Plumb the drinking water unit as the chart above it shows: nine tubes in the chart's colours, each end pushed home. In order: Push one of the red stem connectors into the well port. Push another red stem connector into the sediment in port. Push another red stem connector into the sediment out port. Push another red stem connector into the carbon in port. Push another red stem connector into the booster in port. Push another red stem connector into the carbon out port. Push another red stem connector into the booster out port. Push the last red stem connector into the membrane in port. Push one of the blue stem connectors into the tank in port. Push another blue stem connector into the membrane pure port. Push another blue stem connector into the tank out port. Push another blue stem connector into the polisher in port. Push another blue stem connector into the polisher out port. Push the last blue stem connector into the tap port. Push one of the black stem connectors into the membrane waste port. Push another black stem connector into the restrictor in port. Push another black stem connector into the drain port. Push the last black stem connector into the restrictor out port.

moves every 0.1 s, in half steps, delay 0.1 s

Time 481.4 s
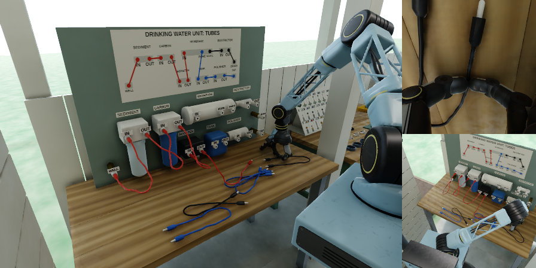C524 R612661529507600503460500591000t500486658i530624657m500509660r470626655e648503465

Ri500503497
hold
Rt500499500i500501499m500503500r500498501
Rt500495500m500507500
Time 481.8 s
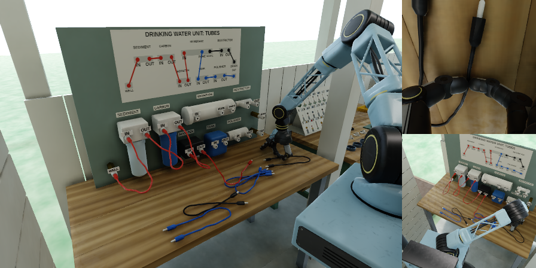C524 R613661529507600503460500591000t500486658i530625657m500509660r470626655e648503465

Rt500491501m500512500r500499501
R498502499t500486501m500516500
Rt500485501m500515500
R498502499t500487500m500512499
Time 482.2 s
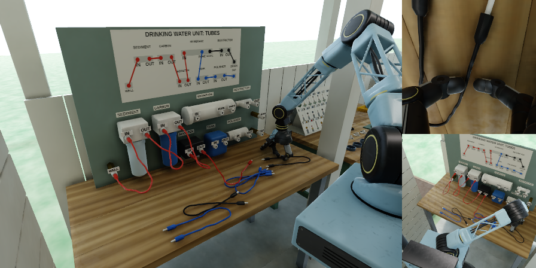C524 R613661529507600503460500591016t500480657i530624658m500519660r470625656e648503465

Rt500490501m500507500
hold
Rt500505500i500499500m500497499r500499501
Rt500513497i500497503m500487496r500494505
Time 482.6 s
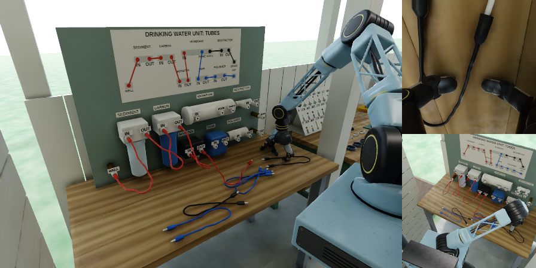C524 R613661529507600503460500591038t500468657i530624658m500530659r470625657e648503465

Rt500520494i500494505m500477491r500493506
Rt500518493i500491507m500476489r500492506
Rt500511496m500486494r500492506
Rt500490505i500502498m500513509r500506495
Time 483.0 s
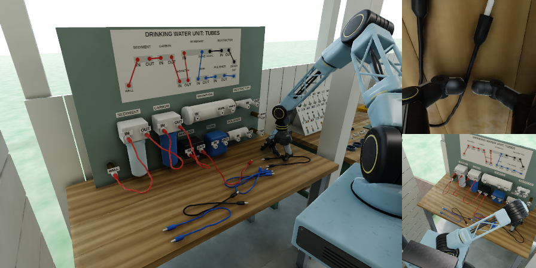C524 R612661529507600504460499592002t500485653i530621660m500510651r470618662e648503465

Rt500487506i500504496m500516510r500509493
Ri500505495
Rt500490504
Rt500490505i500502499
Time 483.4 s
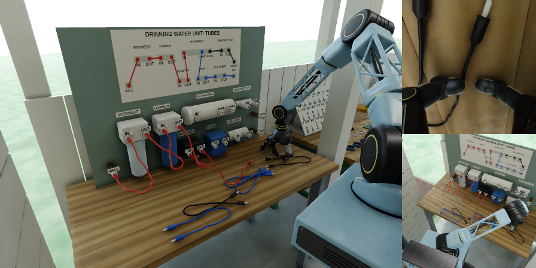C524 R612661530507600504460499591018t500481654i530623658m500521659r470624657e648503465

Rt500490505
Rt500490506i500499501
hold
Rt500491506
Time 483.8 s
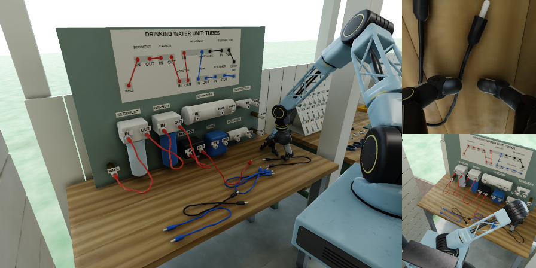C524 R612660530507600503460500591023t500477655i530625656m500523660r470625657e648503465

Rt500491506
Rt500491506
R502504497t500491506
R502488497t500491506
R503468495t500491506
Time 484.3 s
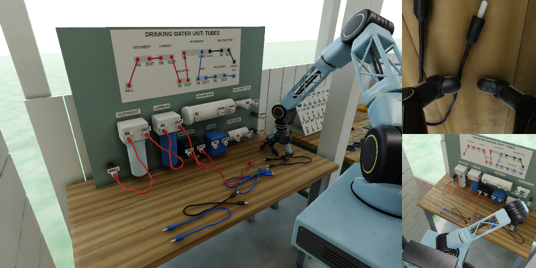C524 R612659529507600503460500591027t500473659i530624657m500523660r470625657e648502465

R509456482
R512454468t500502499
R518464455t500506496e517460464
R519472458t500507496
